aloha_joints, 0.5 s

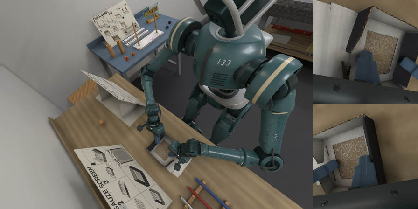R joints 40 30 -65 105 -137 69 59, 444 -29 36, 29 37 -88, 15 -93 -34, 0. L joints 19 30 -45 109 -143 67 61, 431 70 17, 34 -43 -84, 12 -86 49, 0. Torso joints 433. Base. Camera 526 289 846, -24 -53 -81, -78 60 -16
[0.340, 0.531, -0.777, 1.903, -2.488, 1.168, 1.057, 0.00, 0.703, 0.515, -1.134, 1.828, -2.396, 1.198, 1.024, 0.00, 0.433, 0.000, 0.000, 0.000]

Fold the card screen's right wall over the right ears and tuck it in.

[0.338, 0.519, -0.789, 1.866, -2.498, 1.158, 1.049, 0.00, 0.718, 0.495, -1.153, 1.812, -2.429, 1.244, 1.039, 0.00, 0.432, 0.000, 0.000, 0.000]
